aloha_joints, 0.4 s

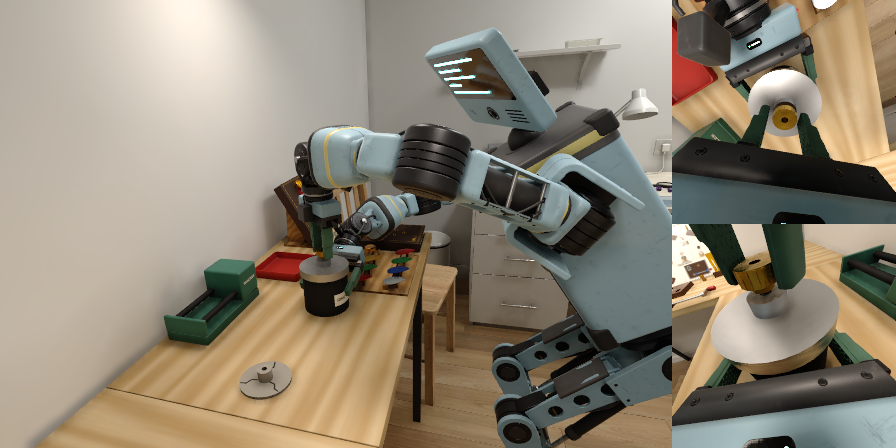R joints 108 -4 -84 63 -67 26 -44, 569 262 51, 9 93 -35, 99 -10 0, 103. L joints -22 141 59 88 116 -84 89, 570 262 142, 0 0 -100, -75 67 0, 40. Torso joints 294. Base. Camera 264 1026 479, 32 -89 -32, -95 -31 -6
[-0.381, 2.462, 1.034, 1.535, 2.027, -1.463, 1.548, 0.37, 1.887, -0.063, -1.470, 1.107, -1.161, 0.455, -0.773, 0.94, 0.294, 0.000, 0.000, 0.000]

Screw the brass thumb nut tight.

[-0.308, 2.505, 0.907, 1.534, 2.107, -1.396, 2.392, 0.37, 1.884, -0.063, -1.467, 1.105, -1.158, 0.459, -0.778, 0.93, 0.295, 0.000, 0.000, 0.000]
